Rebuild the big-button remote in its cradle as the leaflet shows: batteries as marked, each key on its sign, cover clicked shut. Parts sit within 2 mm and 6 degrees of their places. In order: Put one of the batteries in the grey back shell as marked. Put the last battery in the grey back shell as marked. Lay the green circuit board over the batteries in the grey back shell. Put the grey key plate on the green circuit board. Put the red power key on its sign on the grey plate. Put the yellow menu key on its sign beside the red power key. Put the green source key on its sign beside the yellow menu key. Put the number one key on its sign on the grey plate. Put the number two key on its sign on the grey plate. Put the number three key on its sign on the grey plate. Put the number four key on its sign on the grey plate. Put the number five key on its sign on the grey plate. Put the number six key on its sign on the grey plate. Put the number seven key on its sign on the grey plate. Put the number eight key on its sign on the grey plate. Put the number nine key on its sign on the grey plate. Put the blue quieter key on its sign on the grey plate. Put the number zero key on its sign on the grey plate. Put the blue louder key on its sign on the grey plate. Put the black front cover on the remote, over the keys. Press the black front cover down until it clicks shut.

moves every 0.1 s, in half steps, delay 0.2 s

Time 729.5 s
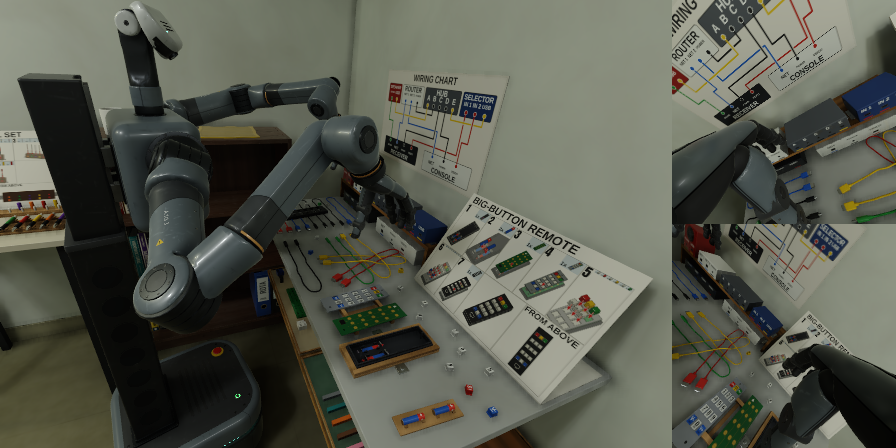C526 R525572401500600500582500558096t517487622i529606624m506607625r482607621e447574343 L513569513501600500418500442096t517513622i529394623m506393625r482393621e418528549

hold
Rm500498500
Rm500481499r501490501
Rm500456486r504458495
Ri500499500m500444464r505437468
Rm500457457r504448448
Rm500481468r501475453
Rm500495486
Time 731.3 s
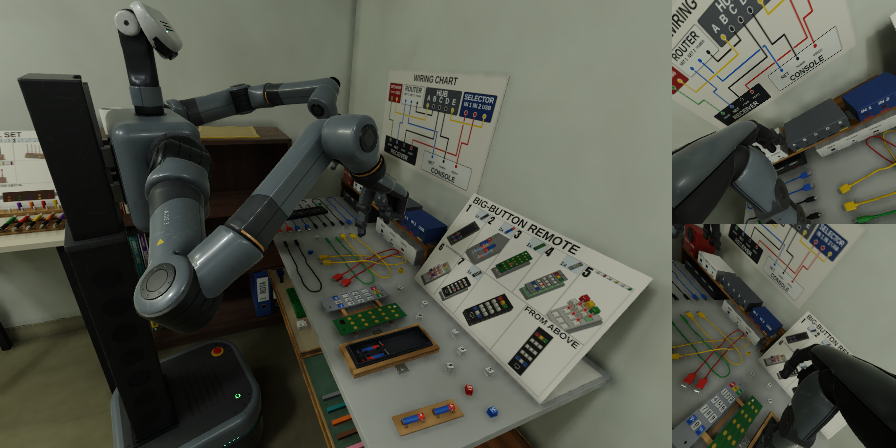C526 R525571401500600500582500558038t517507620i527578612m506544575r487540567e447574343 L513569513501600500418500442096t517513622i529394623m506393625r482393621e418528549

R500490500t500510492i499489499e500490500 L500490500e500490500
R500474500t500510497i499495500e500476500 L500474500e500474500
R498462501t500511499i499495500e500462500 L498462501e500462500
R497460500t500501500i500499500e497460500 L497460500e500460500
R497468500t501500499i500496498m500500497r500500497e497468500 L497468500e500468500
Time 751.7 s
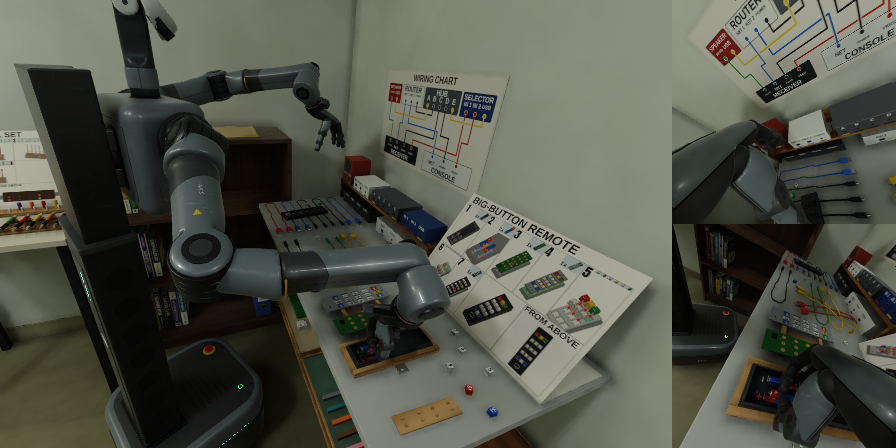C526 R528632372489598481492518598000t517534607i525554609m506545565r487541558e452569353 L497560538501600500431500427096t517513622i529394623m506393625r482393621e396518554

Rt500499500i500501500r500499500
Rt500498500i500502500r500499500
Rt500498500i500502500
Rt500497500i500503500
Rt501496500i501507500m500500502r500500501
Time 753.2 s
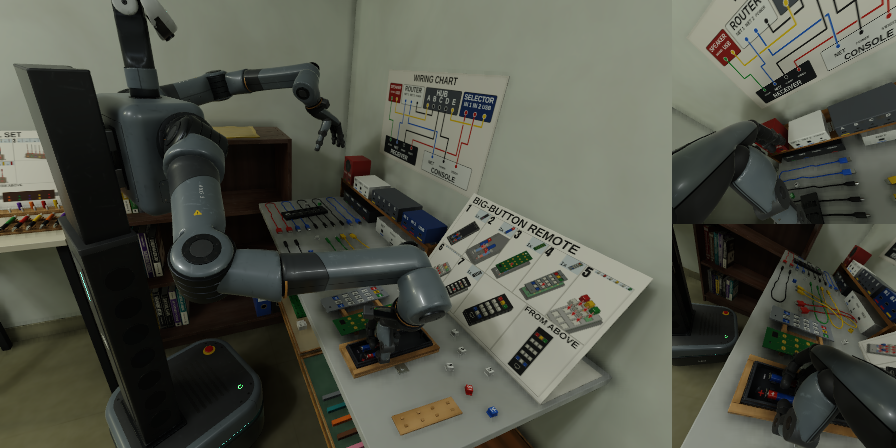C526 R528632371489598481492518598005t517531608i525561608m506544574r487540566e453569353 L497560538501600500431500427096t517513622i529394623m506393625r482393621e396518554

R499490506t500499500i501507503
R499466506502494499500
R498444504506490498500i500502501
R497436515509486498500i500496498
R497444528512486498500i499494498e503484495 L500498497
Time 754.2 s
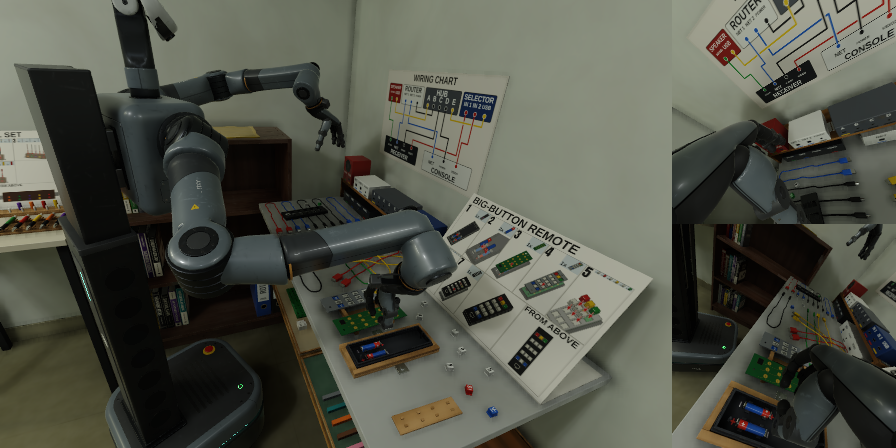C526 R528617382494599489478509597006t517530608i525562609m506544574r487540567e454566353 L497560538501600500431500427096t517513622i529394623m506393625r482393621e396518554

hold
L498500501
Rt500497504i500505506m500500505
R500500503t499486513i501518515m500505523
Rt499471516i503534515m500529543 L498500501
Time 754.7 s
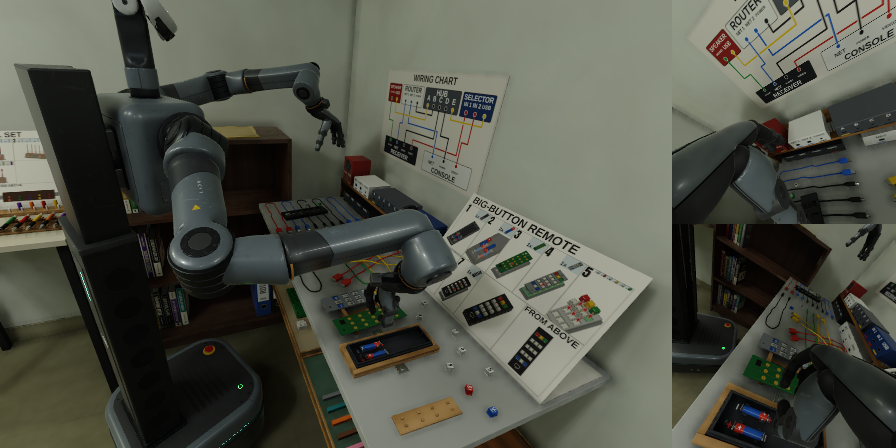C526 R528617382494599490479509597007t517530608i525563611m506544576r487540567e454566353 L497560538501600500431500427096t517513622i529394623m506393625r482393621e396518554

R500500500t500465511i503534508m500552543
Rt501470502i502526499m500552526
Rm500538507
Rm500518500
hold
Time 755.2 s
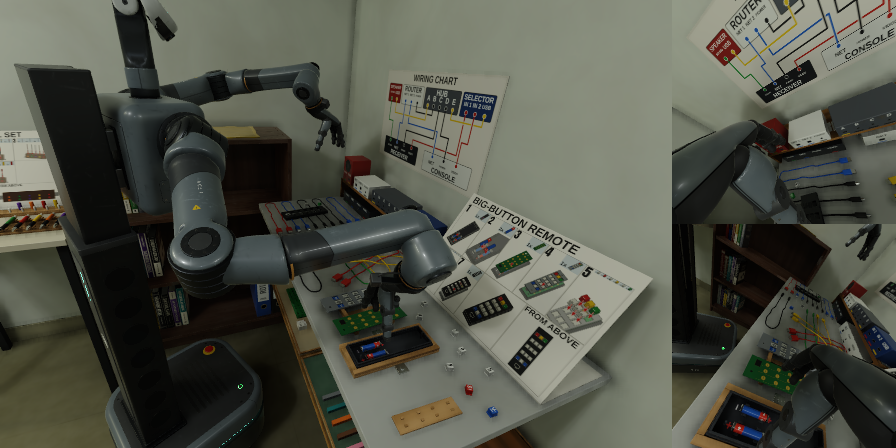C526 R528617382493599490479509597095t517490623i529604624m506599625r487540567e454566353 L497560538501600500431500427096t517513622i529394623m506393625r482393621e396518554

R500500503502498499500t500502501i500499501m500497500
R499500524506494498500t500508502i499493501m500489500
R500500548510488497500t500511502i499489501m500488500
R501502566512482496500t500513501i499489500m500489500
R502506570512480496500i499491499m500488500
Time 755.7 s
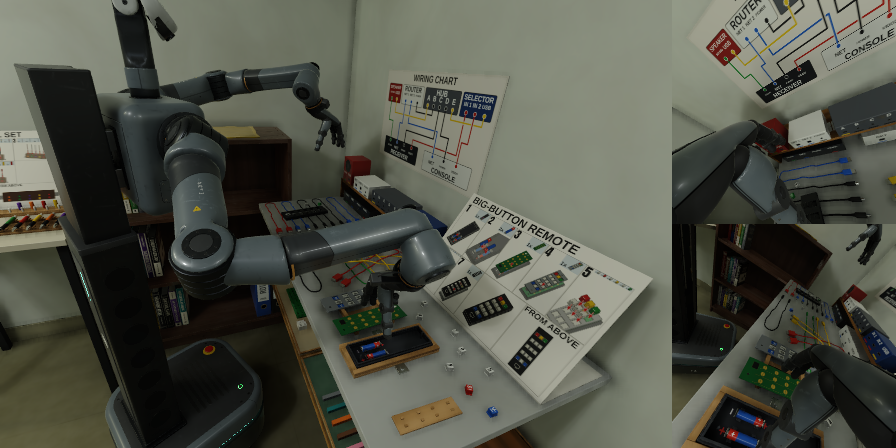C526 R528617387495600494474505596087t517493623i528596625m506597625r487540567e455567354 L497560538501600500431500427096t517513622i529394623m506393625r482393621e396518554

R502522557513482497500i499492499m500495500
R500538536513486497500i500497500m500495500
R498540517509490498500t500502498i500498500
R498534504504494499500t500497500i500498500
R500520500t500502500i500496500m500496499r500500498
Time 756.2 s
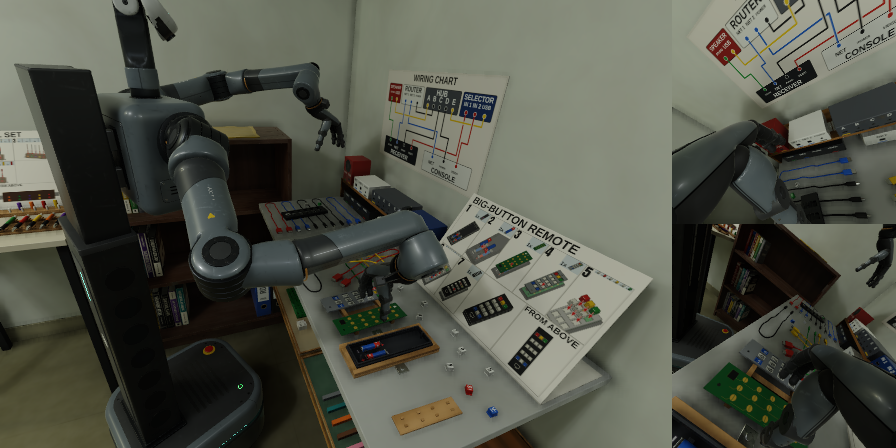C526 R529624401498600504460496591066t517504624i527586625m506586625r487540567e458572358 L497560538501600500431500427096t517513622i529394623m506393625r482393621e396518554

Rt500504500i500499500m500499500r500501500
R500500500500500500500t500502499i500501500r500500501
Rt499503499r500500501
Rt500501500i500499500m500499500
R500512497t500502500i500501500m500501500
R500524497i500501500 L500500500
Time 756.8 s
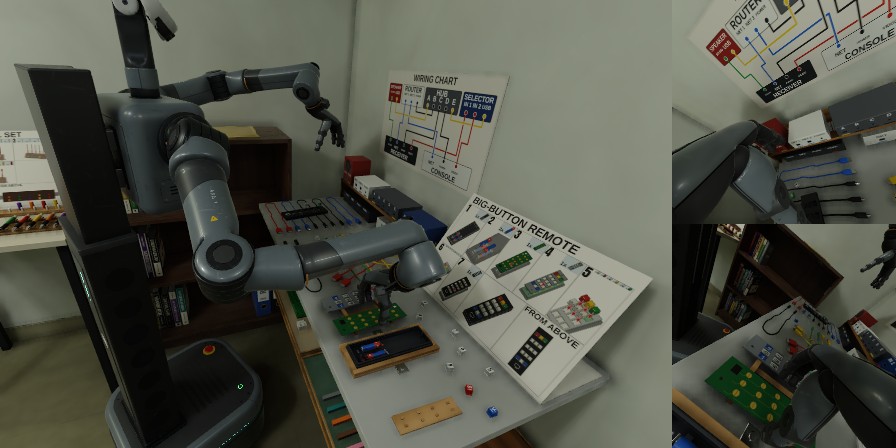C526 R529627401498600505459495591062t517507623i527585625m506585625r487540567e459573358 L497560538501600500431500427096t517513622i529394623m506393625r482393621e396518554

R500526500502500499500t500501500i500501500m500501500
R498520501
R498512501
hold
hold
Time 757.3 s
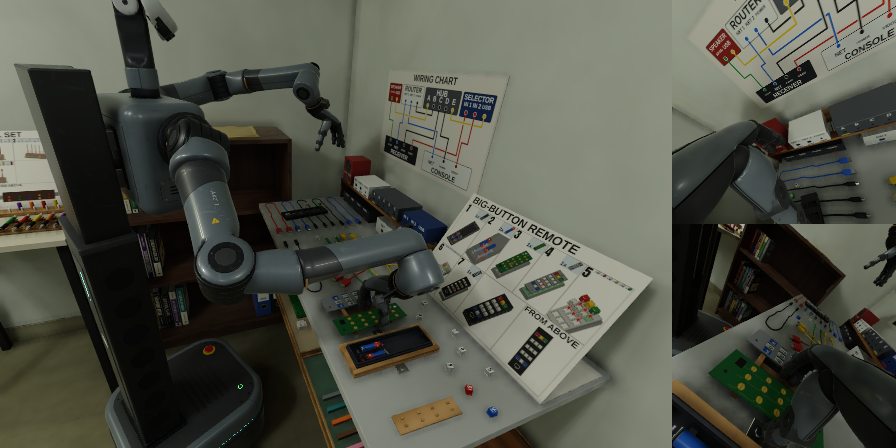C526 R529632401499600505459495591061t516508623i527585625m506585625r487540567e458575359 L497560538501600500431500427096t517513622i529394623m506393625r482393621e396518554

Rt501504500i500497500m500497500
Rt501506500i500495500m500495500
Rm500495500
Ri500495500m500495500
Rt501506500i500495500m500495500
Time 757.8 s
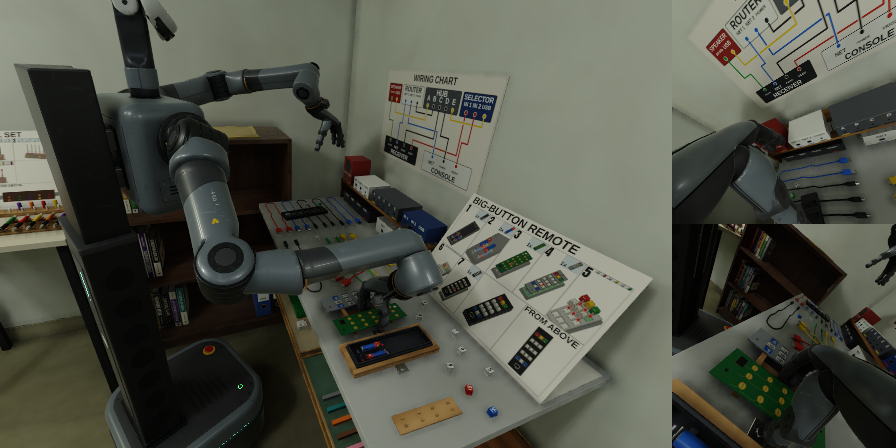C526 R529632400499600505459496591056t516508623i527581625m506581625r487540567e458575359 L497560538501600500431500427096t517513622i529394623m506393625r482393621e396518554

Rt501506500i500495500m500495500
Ri500495500m500495500
Rt501501500i500498500m500498500
Rt501504500r500500499
Rr500500498
Rt501506500i500499500m500498499r500500497
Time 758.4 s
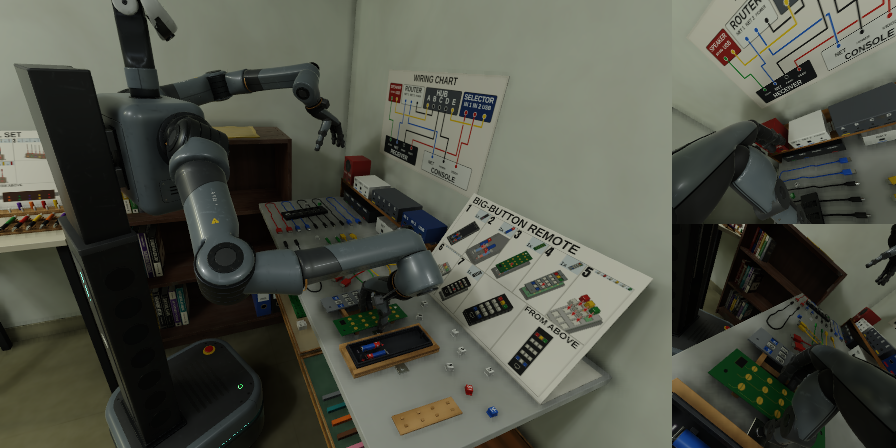C526 R529632401499600505459496591050t516510623i526576625m506576625r487540566e458575359 L497560538501600500431500427096t517513622i529394623m506393625r482393621e396518554

Rr500500497
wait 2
R500500500
R500494500
R500488500
R500480497
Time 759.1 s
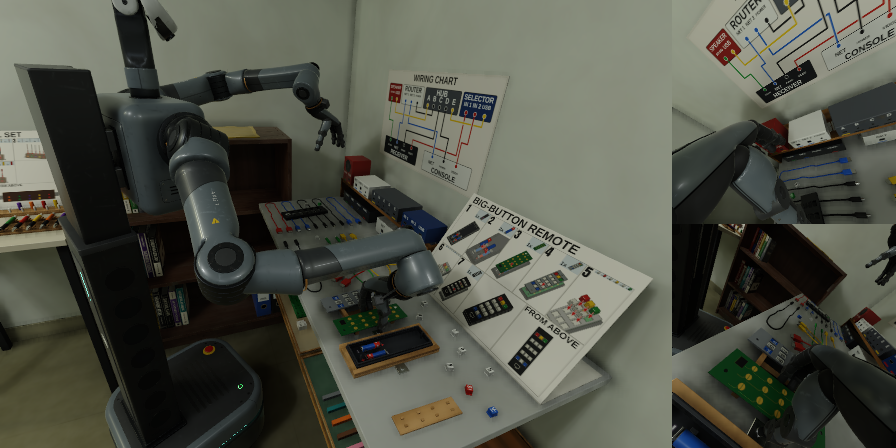C526 R529631401499600505459495591049t516511623i526576625m506576624r487540563e458575359 L497560538501600500431500427096t517513622i529394623m506393625r482393621e396518554

R504466486500502500500
R510458471
R522470444500502500500
R530488422500504500500e519478498
R529500425500504500500e521480501
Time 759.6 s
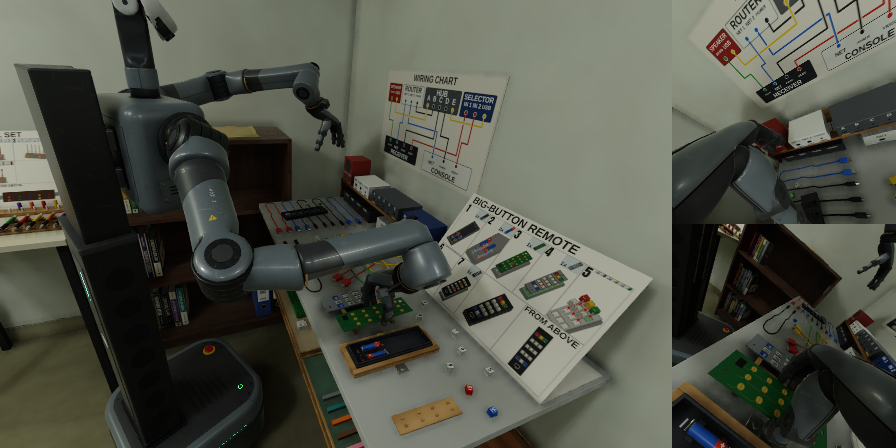C526 R532623393499600505460495591049t517511623i526576625m506576624r487540563e459572358 L497560538501600500431500427096t517513622i529394623m506393625r482393621e396518554

R525504439
R514512463497502500500
R506516482
R502512493
R500504497
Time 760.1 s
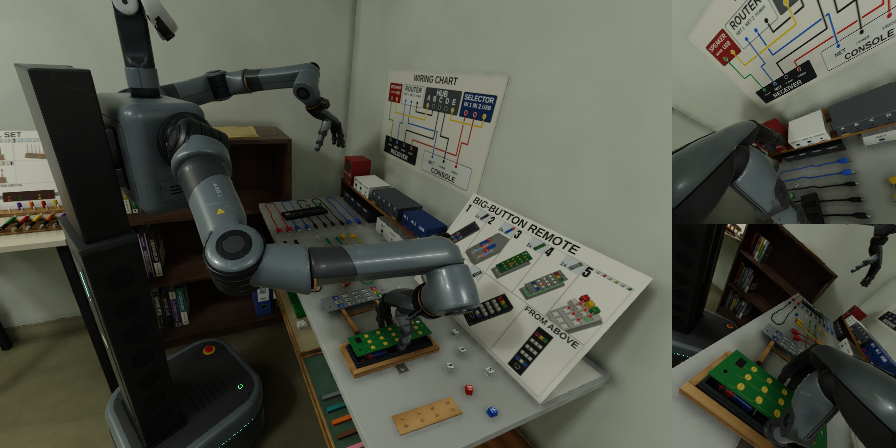C526 R537626380499600505462495592049t517511623i526576625m506576624r487540563e464569359 L497560538501600500431500427096t517513622i529394623m506393625r482393621e396518554

hold
Rt499505500i500497500r500501499
hold
R500500500498498501500
R501502502498498504500
R503502500497500505500
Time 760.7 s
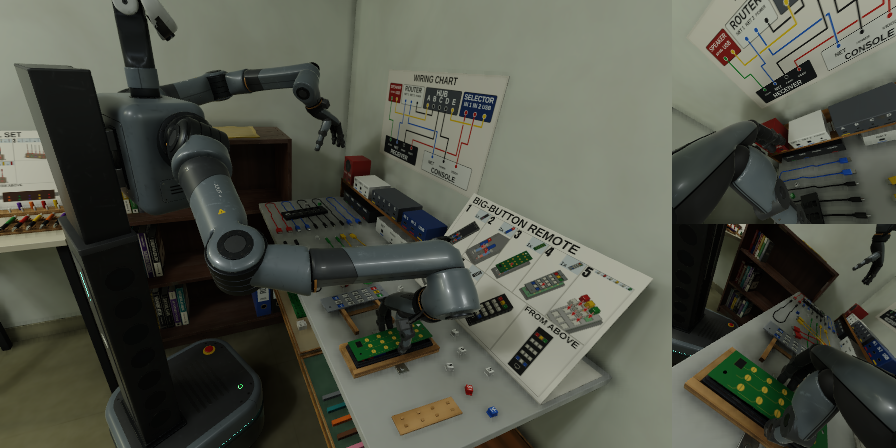C526 R537626379499600504462496592049t516511623i526576625m506576624r487541562e464569359 L497560538501600500431500427096t517513622i529394623m506393625r482393621e396518554

R502502499497500505500
R500502500
R500504500
R500504500
R500504500t501504500i500499499m500499500
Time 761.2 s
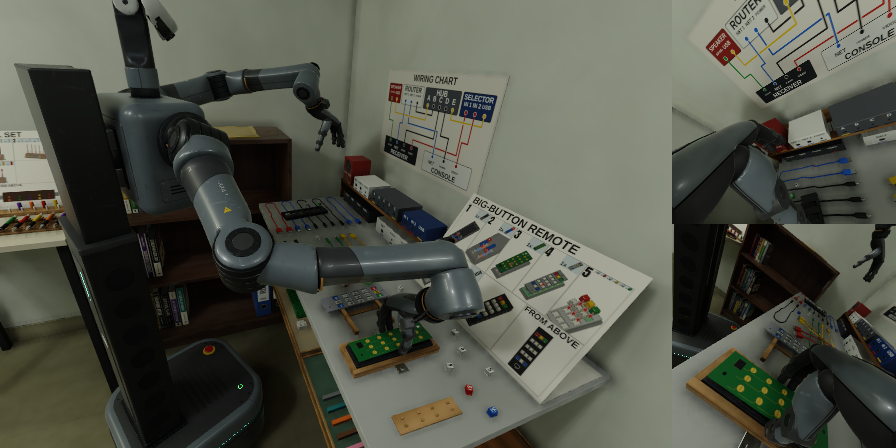C526 R537627379496600502461496592049t515511623i526576625m506576624r487541562e466569360 L497560538501600500431500427096t517513622i529394623m506393625r482393621e396518554

Rt500501500i500499500
Rt500499500i500501500m500501500
Rt500498500i500501500m500501500
Rt500498500i500502500m500502500
Rt500497500i500503500m500503500
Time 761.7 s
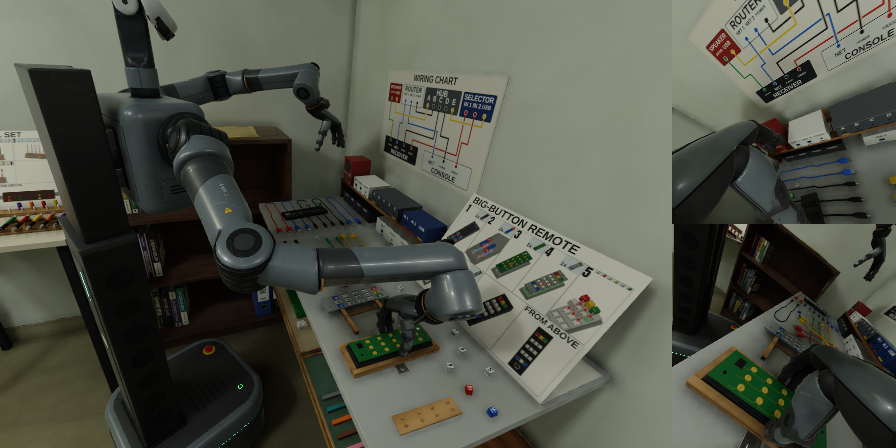C526 R537628379496600502461496592051t516510623i526577625m506577625r487541562e466569361 L497560538501600500431500427096t517513622i529394623m506393625r482393621e396518554

Ri501508500m500507500r500500502
Rt501500500i501506500r500499503
Rt501502500r500499504
hold
hold
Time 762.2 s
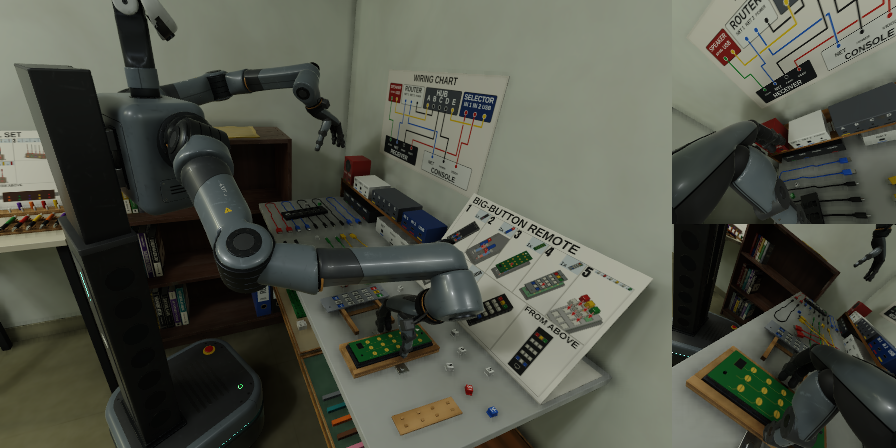C526 R537628379496600502462496592060t516507623i527584625m506583625r487541564e466569361 L497560538501600500431500427096t517513622i529394623m506393625r482393621e396518554

Rr500500501
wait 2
R481500492500500497500
R466502484498500494500t500499500i500501500m500501500
R465500482498500494500
R474498487501500494500
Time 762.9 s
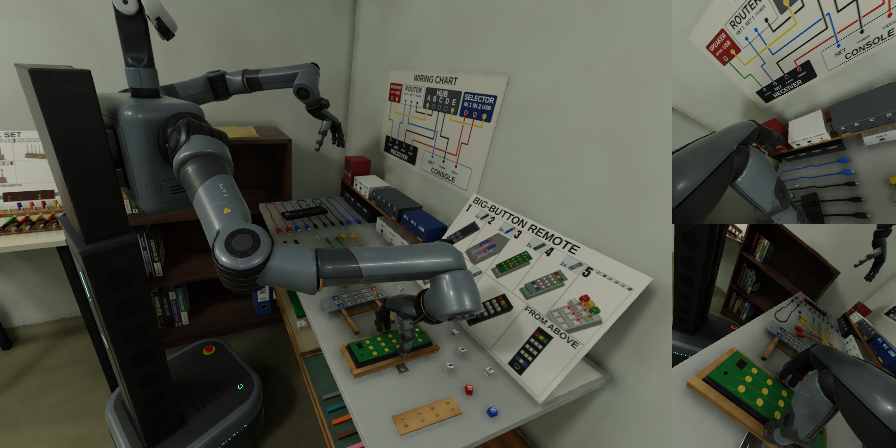C526 R535628378497600502461497592059t516509623i527584625m506584625r487540567e462569358 L497560538501600500431500427096t517513622i529394623m506393625r482393621e396518554

R487500493500500497500
hold
hold
Rt501503500i500498500m500497500
Rt501506500i500496500m500495500
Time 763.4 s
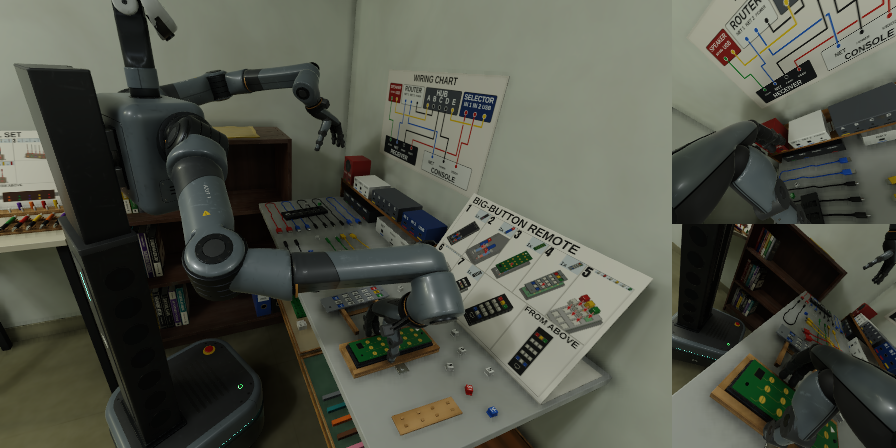C526 R530628375501600501462499592060t516508623i527585625m506585625r487540567e457570356 L497560538501600500431500427096t517513622i529394623m506393625r482393621e396518554

Rm500495500
Rt500505500i500496500m500495500
Rt500504500i500495500m500495500
Rt500499500m500499500
Rt500501500i500499500m500499500
